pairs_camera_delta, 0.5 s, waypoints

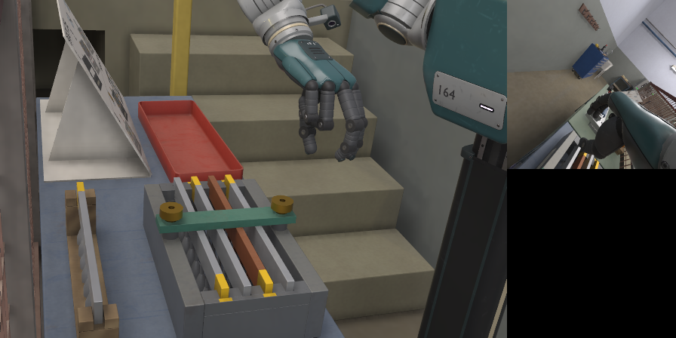R 95 -29 826, 0 99 17, 62 14 -77, 47, tips 15 16 124, 23 77 125, 6 78 125, -10 40 66, -22 39 60. Base. Camera 549, 10 -90 -43

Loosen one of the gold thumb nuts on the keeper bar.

position x=-45 y=+9 z=+57 rotation rx=+14.9 ry=+2.3 rz=+6.1 grip=-1 thumb thumb_x=+0 thumb_y=+0 thumb_z=+0 index index_x=+0 index_y=+0 index_z=+0 middle middle_x=+0 middle_y=-1 middle_z=+0 ring ring_x=+0 ring_y=+0 ring_z=+0 little little_x=+1 little_y=+0 little_z=+0 | base forward=+0 left=+0 turn_left=+0.0
